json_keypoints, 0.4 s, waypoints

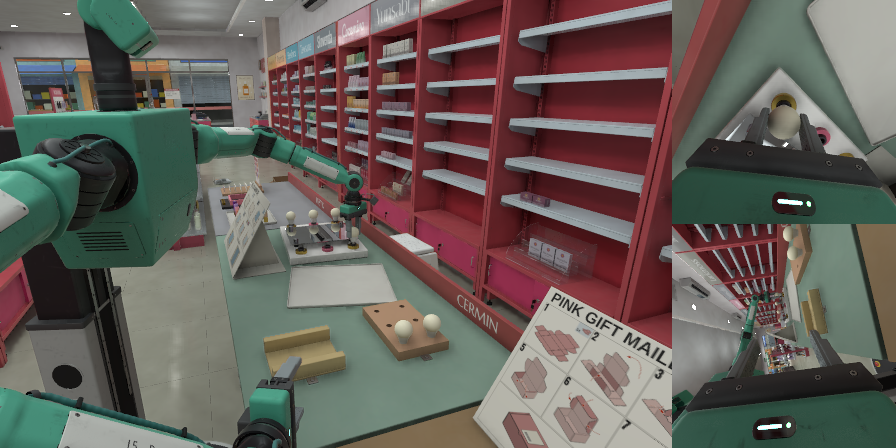R 412 -350 183, 22 96 -16, 0 -16 -99, 74. L 581 633 95, 0 -1 -100, -71 -71 1, 43. Base. Camera 465 -875 618, 3 95 -30, 100 -4 -2
{"right": {"points": [386.3, -466.0, 201.6, 412.0, -342.7, 229.0, 412.4, -358.2, 136.1]}, "left": {"points": [581.0, 634.3, 214.9, 558.7, 611.1, 95.1, 603.0, 655.4, 94.7]}, "base": [0.0, 0.0, 0.000]}

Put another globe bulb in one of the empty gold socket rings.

{"right": {"points": [386.5, -465.1, 201.8, 412.1, -341.8, 229.4, 412.7, -357.2, 136.4]}, "left": {"points": [579.5, 636.2, 213.3, 550.5, 636.8, 93.2, 608.8, 633.7, 93.3]}, "base": [-0.1, -0.1, 0.000]}
